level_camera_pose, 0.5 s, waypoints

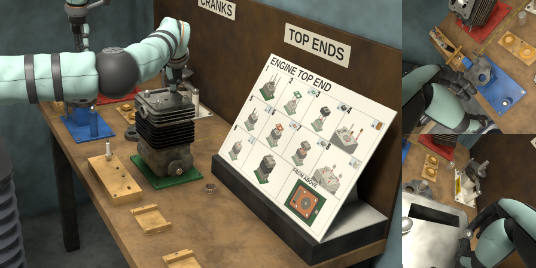R -61 485 1245, 1 100 -1, 11 1 99, 3, tips 14 27 89, 15 49 91, 5 36 59. L -329 430 1402, 19 91 -38, 42 -42 -80, 32, tips 13 -16 105, 20 -61 105, 5 -62 105. Base. Camera 1477, 1 44 90, 100 -2 0
R485621561501600499511501599003t500500500i500500500m500500500 L418607601519591462542458420032t500500500i500500500m500500500 B500500500

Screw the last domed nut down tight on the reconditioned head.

R485621560500600499594500535000t501508497i501491495m500500497 L418607601519591462542458420033
